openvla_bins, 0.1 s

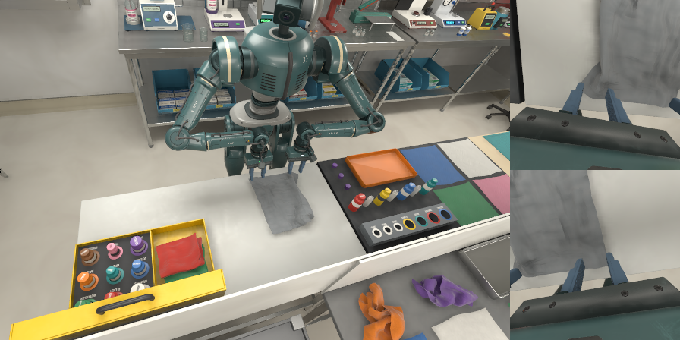R 10 26 1146, -5 74 67, -94 19 -28, 40. L 182 2 1193, -10 75 66, -97 8 -23, 41. Base. Camera 961, 13 -62 -77

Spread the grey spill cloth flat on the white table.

129 129 124 130 119 119 94 130 129 124 128 137 138 94 128 128 128
